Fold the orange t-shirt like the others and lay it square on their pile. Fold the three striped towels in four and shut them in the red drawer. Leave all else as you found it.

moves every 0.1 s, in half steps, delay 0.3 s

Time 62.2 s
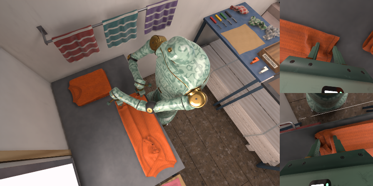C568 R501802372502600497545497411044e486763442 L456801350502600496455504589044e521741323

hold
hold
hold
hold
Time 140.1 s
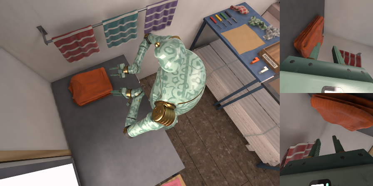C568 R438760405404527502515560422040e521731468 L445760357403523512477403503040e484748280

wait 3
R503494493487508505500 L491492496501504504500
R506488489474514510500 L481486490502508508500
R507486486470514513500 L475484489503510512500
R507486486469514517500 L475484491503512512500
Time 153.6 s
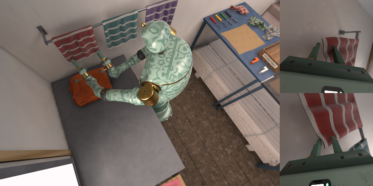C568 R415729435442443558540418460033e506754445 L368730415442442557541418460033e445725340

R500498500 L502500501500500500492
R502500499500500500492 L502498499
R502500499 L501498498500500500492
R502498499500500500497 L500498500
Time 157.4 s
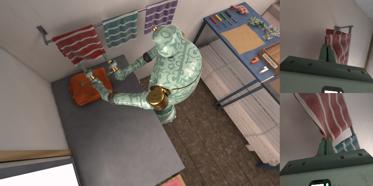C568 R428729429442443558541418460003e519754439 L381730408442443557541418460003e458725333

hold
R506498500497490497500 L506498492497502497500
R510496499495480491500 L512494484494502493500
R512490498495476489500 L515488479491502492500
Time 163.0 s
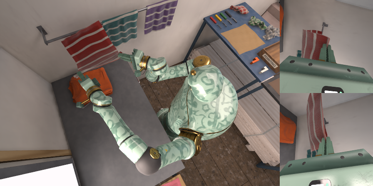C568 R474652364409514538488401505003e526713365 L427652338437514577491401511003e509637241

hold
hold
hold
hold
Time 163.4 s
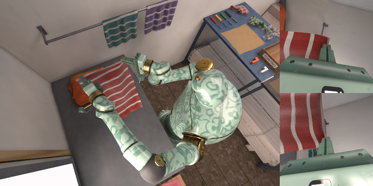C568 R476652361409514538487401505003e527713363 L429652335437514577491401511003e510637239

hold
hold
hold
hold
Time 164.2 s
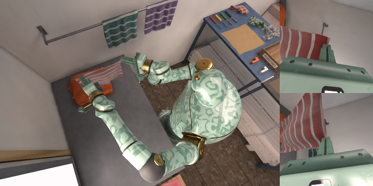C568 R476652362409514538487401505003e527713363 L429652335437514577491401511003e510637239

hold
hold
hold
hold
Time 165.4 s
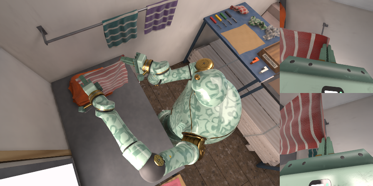C568 R476652362409514538487401505003e527713363 L429652335437514577491401511003e510637239

hold
hold
hold
hold
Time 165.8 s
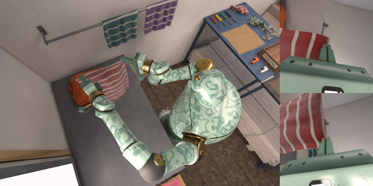C568 R476652362409514538487401505003e527713363 L429652335437514577491401511003e510637239

hold
hold
hold
hold
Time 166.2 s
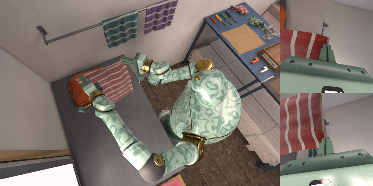C568 R476652362409514538487401505003e527713363 L429652335437514577491401511003e510637239

hold
hold
hold
hold
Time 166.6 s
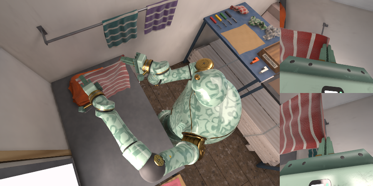C568 R476652362409514538487401505003e527713363 L429652335437514577491401511003e510637239

hold
hold
hold
hold
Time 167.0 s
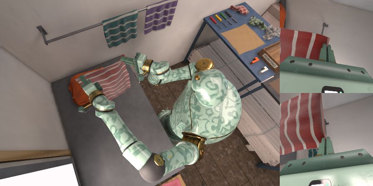C568 R476652362409514538487401505003e527713363 L429652335437514577491401511003e510637239

hold
hold
hold
hold
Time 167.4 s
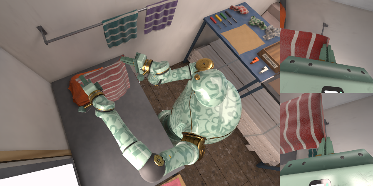C568 R476652362409514538487401505003e527713363 L429652335437514577491401511003e510637239

hold
hold
hold
hold
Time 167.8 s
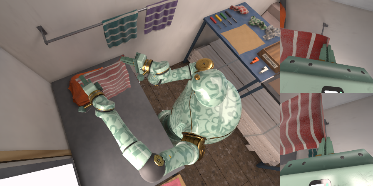C568 R476652362409514538487401505003e527713363 L429652335437514577491401511003e510637239

hold
hold
hold
hold
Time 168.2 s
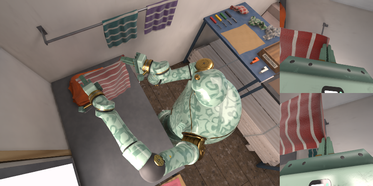C568 R476652362409514538487401505003e527713363 L429652335437514577491401511003e510637239

hold
hold
hold
hold
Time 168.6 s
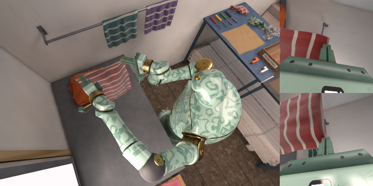C568 R476652362409514538487401505003e527713363 L429652335437514577491401511003e510637239

hold
hold
hold
hold
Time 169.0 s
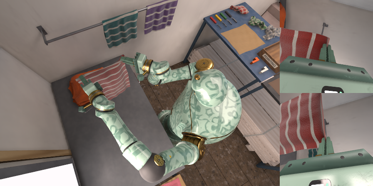C568 R476652362409514538487401505003e527713363 L429652335437514577491401511003e510637239

hold
hold
hold
hold
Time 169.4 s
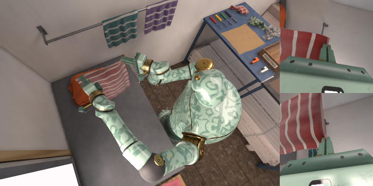C568 R476652362409514538487401505003e527713363 L429652335437514577491401511003e510637239

hold
hold
hold
hold
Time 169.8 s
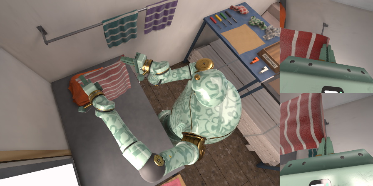C568 R476652362409514538487401505003e527713363 L429652335437514577491401511003e510637239

hold
hold
hold
hold
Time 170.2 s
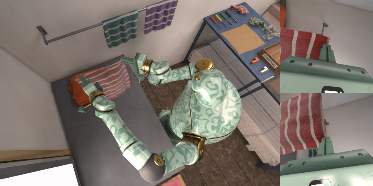C568 R476652362409514538487401505003e527713363 L429652335437514577491401511003e510637239

hold
hold
hold
hold
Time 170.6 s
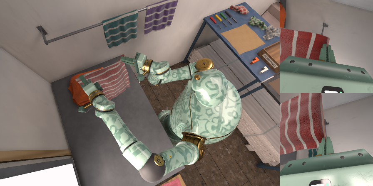C568 R476652362409514538487401505003e527713363 L429652335437514577491401511003e510637239

hold
hold
hold
B498498502
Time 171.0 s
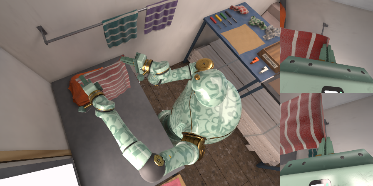C568 R476652362409514538487401505003e527713363 L429652335437514577491401511003e510637239

B494490506
B488479511
B483470517
B480464521
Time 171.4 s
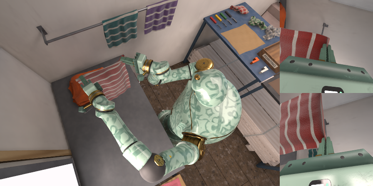C568 R476652361408514537487401505003e528713364 L429652334437514576491401510003e512637239

B479461522
B478460522
B480464521
B483470518
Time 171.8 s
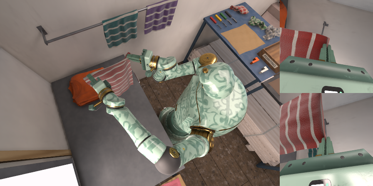C568 R486652367406514532487401504003e537713372 L441652337433514573491401510003e528637246

B488478513
B493488507
hold
hold
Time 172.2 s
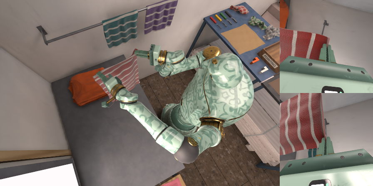C568 R495652372405514527487401504003e544713379 L451651340429514569490401510003e543637253

hold
hold
hold
hold
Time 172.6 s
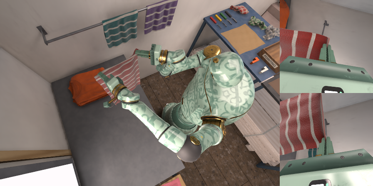C568 R494652371405514527487401504003e545713379 L451652339428514569490401510003e543637254

hold
hold
hold
hold
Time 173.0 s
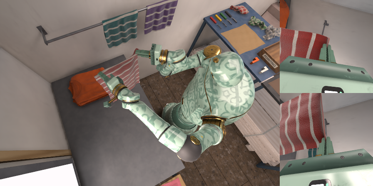C568 R494652372405514527487401504003e545713379 L451652340428514569490401510003e543637254

hold
hold
hold
hold
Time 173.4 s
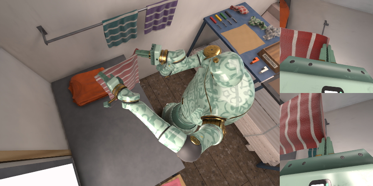C568 R494652372405514527487401504003e545713379 L451652340428514569490401510003e543637254

hold
hold
hold
hold
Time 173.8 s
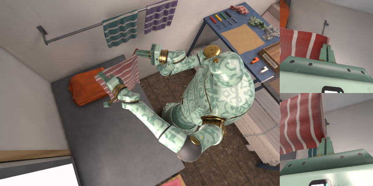C568 R494652372405514527487401504003e545713379 L451652340428514569490401510003e543637254

hold
hold
hold
hold
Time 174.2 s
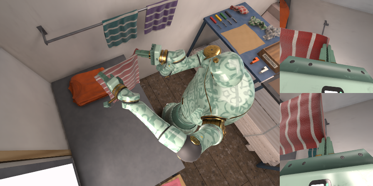C568 R494652372405514527487401504003e545713379 L451652340428514569490401510003e543637254

hold
hold
hold
hold
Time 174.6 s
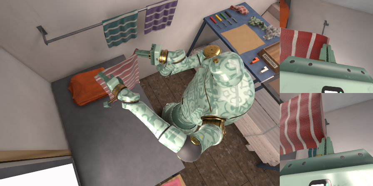C568 R494652372405514527487401504003e545713379 L451652340428514569490401510003e543637254

hold
hold
hold
hold
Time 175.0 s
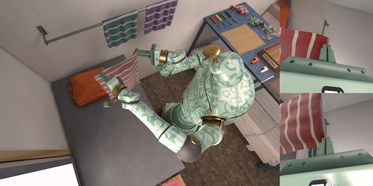C568 R494652372405514527487401504003e545713379 L451652340428514569490401510003e543637254

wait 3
Re495494517
Re487484543
Re485476555
Re485472557
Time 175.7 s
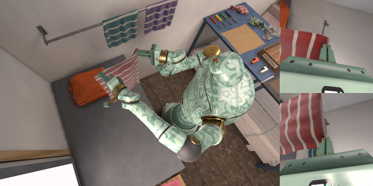C568 R494652372405514527487401504003e545712381 L451652340428514569490401510003e543637254

Re487468557
R502500498e491466554
Re493462554
Re495458556
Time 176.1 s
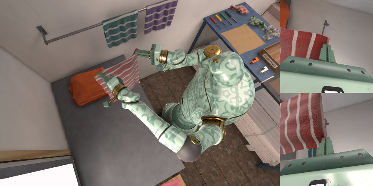C568 R494652372405513527487401504003e542706393 L451652340429514569490401510003e543637254

Re499454557
Re503442556
Re507436564
Re513424565
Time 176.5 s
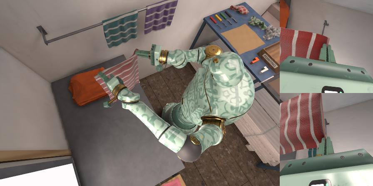C568 R494652371405513527487401504003e541697405 L451652340428514569490401510003e543637254

Re523408563
Re530404556
R502500500e537402549 Le502498500
Re543402539
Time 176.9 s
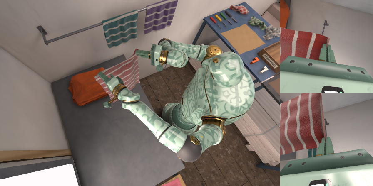C568 R494652372405513527488401504003e544681419 L451652340428514569490401510003e543637254

Re547404527
R502498498502498498500e549408516
R508504501501498496500e550416510 L509504503498500498500
R530522511496500490500e540446511 L527522516493504493500
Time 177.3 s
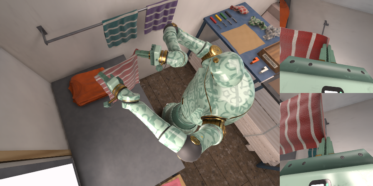C568 R494652372405513527488401504003e552660427 L451652340428514569490401510003e544637254

R550538518495504485500 L543536527488506490500
R556544519495504481500 L546544531486506486500
R553546513495506481500 L543544529486506486500
R548546506495506481500 L540544522486506486500
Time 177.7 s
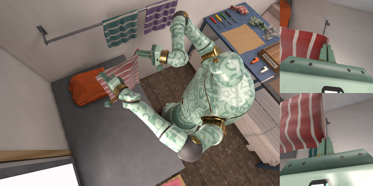C568 R498655373405518527483402506003e561648430 L454655342430518569487402513003e546634256

R542546499495506481500 L535544516486506486500
R540546495495504481500 L529544515486506486500
R535546492495504481500 L524546512486508486500
R528546487493506481500 L518546509486508486500
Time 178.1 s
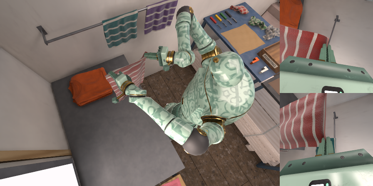C568 R509665376410531530470405510003e566642430 L463665347436532570479405524003e549629261

R523546480493506481500 L512546500486506486500e493504509
R520546472492506479500 L512544486486504486500e491508495
R519546466492508479500 L515544471484504487500e495508483
R520544462493508481500 L520546460484504487500e498508474
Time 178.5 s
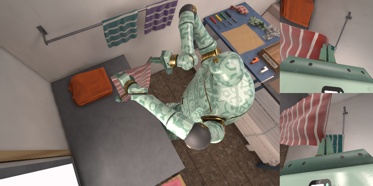C568 R516676373416545531458410516003e566639426 L468675350443546569471411535003e549628265

R520542460493508481500 L521544456484504489500e499508470
R520542462491508481500 L522542460484504489500e500508474
R518542464489510482500 L520540464484504487500e499508480
R519540466489512482500 L519540466484504487500e497508484
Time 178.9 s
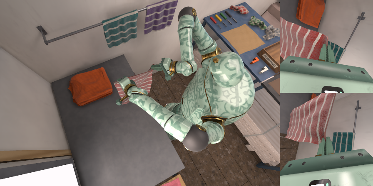C568 R520685366425558533447418523003e563637417 L471685343450558564464419546003e548630260

R519538466489512482500 L517538467482504489500e496508487
R518538464489510484500 L519536466482504489500e496508487
R516536465489510484500 L519536466484504487500e496508488
R517534467489512482500 L517536467484504487500e494508491
